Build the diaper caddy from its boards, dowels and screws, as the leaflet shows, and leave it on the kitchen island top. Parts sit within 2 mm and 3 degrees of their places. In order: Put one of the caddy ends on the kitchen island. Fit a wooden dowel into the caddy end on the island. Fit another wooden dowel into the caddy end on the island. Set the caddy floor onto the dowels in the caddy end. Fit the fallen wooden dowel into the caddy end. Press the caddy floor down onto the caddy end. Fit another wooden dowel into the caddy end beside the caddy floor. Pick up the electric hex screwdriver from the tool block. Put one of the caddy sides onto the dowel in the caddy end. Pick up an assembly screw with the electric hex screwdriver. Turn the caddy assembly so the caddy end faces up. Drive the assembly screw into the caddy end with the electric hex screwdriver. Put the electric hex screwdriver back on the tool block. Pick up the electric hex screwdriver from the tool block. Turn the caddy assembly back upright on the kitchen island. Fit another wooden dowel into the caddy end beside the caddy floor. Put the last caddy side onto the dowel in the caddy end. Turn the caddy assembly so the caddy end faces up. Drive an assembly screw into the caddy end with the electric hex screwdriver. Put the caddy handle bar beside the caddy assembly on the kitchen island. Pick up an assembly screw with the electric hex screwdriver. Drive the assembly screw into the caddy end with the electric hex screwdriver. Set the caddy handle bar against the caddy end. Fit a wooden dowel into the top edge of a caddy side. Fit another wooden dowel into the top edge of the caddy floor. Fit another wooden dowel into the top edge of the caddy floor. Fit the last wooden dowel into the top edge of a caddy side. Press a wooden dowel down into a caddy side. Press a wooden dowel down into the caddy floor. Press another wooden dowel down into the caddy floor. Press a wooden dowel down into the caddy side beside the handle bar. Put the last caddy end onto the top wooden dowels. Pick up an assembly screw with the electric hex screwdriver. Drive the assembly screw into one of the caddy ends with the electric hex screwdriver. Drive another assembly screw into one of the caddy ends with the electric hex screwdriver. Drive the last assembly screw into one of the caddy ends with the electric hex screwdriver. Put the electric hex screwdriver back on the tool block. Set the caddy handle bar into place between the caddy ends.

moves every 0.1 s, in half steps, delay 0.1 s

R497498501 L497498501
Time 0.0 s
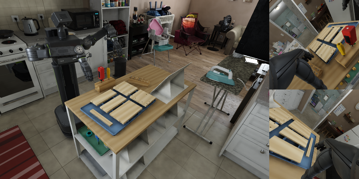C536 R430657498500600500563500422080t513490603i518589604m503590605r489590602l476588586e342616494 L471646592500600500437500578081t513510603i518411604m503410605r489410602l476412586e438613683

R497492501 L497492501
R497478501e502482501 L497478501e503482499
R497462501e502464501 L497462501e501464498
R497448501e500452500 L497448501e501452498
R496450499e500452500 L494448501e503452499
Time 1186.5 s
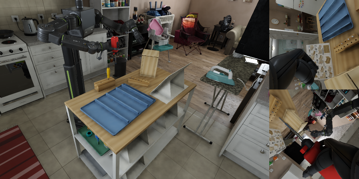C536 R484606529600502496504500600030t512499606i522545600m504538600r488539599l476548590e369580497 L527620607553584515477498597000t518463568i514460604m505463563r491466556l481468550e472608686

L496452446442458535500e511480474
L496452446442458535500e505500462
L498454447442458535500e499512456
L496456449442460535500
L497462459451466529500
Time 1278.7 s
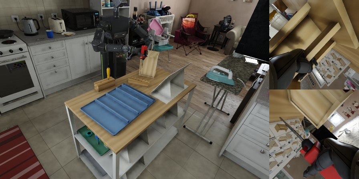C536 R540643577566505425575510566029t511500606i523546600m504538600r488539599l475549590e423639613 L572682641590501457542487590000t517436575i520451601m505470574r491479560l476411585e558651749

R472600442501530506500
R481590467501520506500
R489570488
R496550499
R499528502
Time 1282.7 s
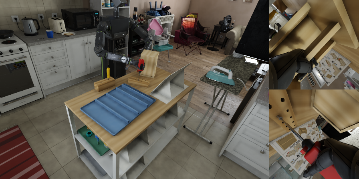C536 R536668569554508416583513555029t511500606i523546600m504538600r488539599l475549590e425652620 L572682641591501458542487590000t517436575i520451601m505470574r491479560l476411585e558651749

R499490502
R499474502
R499458502
R499442502e500488493
R501434503
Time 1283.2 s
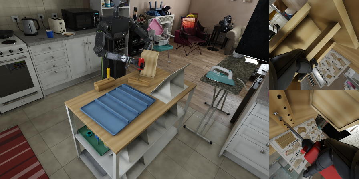C536 R536663569554508416583513555029t511500606i523546600m504538600r488539599l475549590e424651620 L572682641590501457542487590000t517436575i520451601m505470574r491479560l476411585e558651749

R502434501
R501440503
R499454502
R499468502
hold
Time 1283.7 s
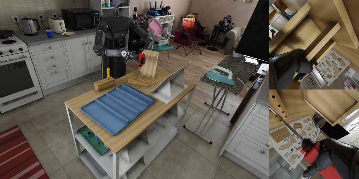C536 R536652569554508416583513554029t511500606i523546600m504538600r488539599l475549590e424648618 L572682641591501458542487590000t517436575i520451601m505470574r491479560l476411585e558651749

R501492503
hold
hold
R516482511500498500500
R535464524501496498500
R555440540501492498500
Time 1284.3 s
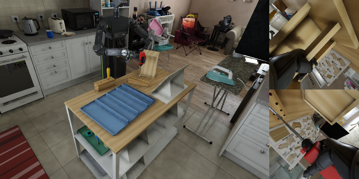C536 R538649570555508417582512555029t511500606i523546600m504538600r488539599l475549590e426647617 L572682641591501458542487590000t517436575i520451601m505470574r491479560l476411585e558651749

R568420552500490500500
R570408561497488501500
R569402565494486501500
R565400567492486502500
R563398568491488503500
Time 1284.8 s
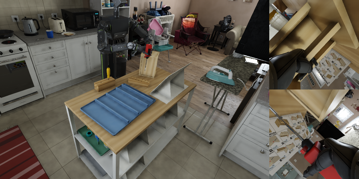C536 R553630582562506421577514562029t511500606i523546600m504538600r488539599l475549590e438641616 L572682641591501458542487590000t517436575i520451601m505470574r491479560l476411585e558651749

R562400572491490503500
R562402575492490502500
R562406579494488501500
R562412582497488501500
R563416585502488501500
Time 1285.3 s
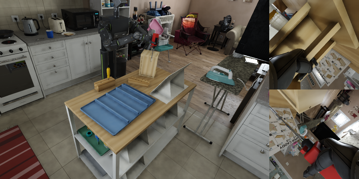C536 R567610597567502426572519567029t511500606i523546600m504538600r488539599l475549590e454632617 L572682641591501458542487590000t517436575i520451601m505470574r491479560l476411585e558651749

R563422592504488501500
R563430599509486501500
R559446601512484501500e573466538
R546480585512486501500
R528514561509490501500
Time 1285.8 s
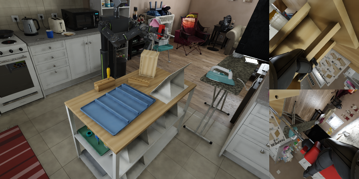C536 R581598617574507433565515574029t511500606i523546600m504538600r488539599l475549590e469624623 L572682641591501458542487590000t517436575i520451601m505470574r491479560l476411585e558651749

R513532534504494501500
R503534514
R499522504
hold
hold
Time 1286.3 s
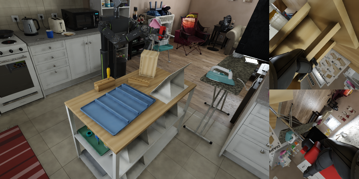C536 R583603621576508436563513576029t511500606i523546600m504538600r488539599l475549590e470627625 L572682641591501458542487590000t517436575i520451601m505470573r491479560l476411585e558651749

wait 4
R496498502
hold
hold
R497498501
hold
hold
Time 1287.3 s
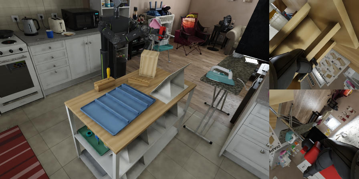C536 R583604621576508436563513576029t511500606i523546600m504538600r488539599l475549590e469627625 L573682641591501458542487590000t517436575i520451601m505470573r491479560l476411585e558651749

hold
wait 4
R499502502501500498500
R501506503
R501508503499500497500
R499506504499500497500
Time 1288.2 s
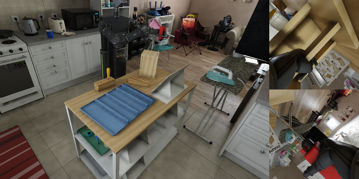C536 R583604621576508436563513576029t511500606i523546600m504538600r488539599l475549590e469628625 L573682641591501458542487590000t517436575i520451601m505470573r491479560l476411585e558651749

R499504504
R498502503
hold
hold
hold
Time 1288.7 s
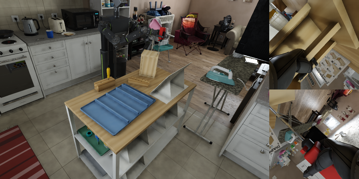C536 R583606621576507436563512576029t511500606i523546600m504538600r488539599l475549590e469630625 L573682641591501458541487590000t517436575i520451601m505470573r491479560l476411585e558651749

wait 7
R501498503502500501500
R501500503
R501502503
R498504503
R498504503
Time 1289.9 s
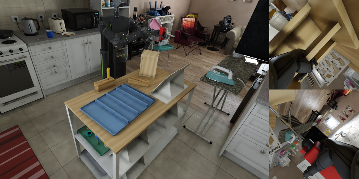C536 R583606621576507436563512576029t511500606i523546600m504538600r488539599l475549590e469630625 L573682641591501458541487590000t517436575i520451601m505470573r491479560l476411585e558651749

R498506503
R498506503
R498506503
hold
R497500501
